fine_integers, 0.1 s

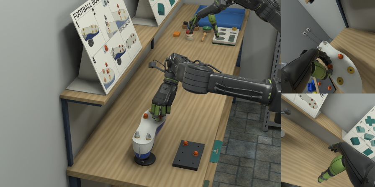R 469 -214 361, 0 0 -100, 100 0 0, 96, tips 15 -12 123, 21 106 124, 4 106 125, -13 107 122, -28 104 102. L 524 164 141, 0 0 -100, -13 -99 0, 18, tips 15 -30 124, 24 -63 125, 6 -63 125, -10 -40 66, -21 -39 59. Base. Camera 21 1531 1074, 34 -80 -49, -92 -39 0
46881,-21396,36081,-22204,-22200,0,9600,1494,-1202,12307,2111,10564,12424,395,10632,12533,-1254,10667,12163,-2814,10435,10223,52448,16410,14112,-31328,2076,-20,1773,1482,-3030,12428,2383,-6300,12470,607,-6306,12490,-982,-4003,6612,-2138,-3922,5926,0,0,0

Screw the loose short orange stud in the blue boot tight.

46868,-21439,36067,-22203,-22193,9,9600,1492,-1200,12307,2112,10562,12425,393,10631,12533,-1256,10666,12164,-2815,10434,10224,52455,16336,14118,-31306,2283,-3,932,1482,-3527,12428,2383,-6002,12470,607,-5909,12490,-983,-4003,6617,-2097,-3929,5910,-2,5,1
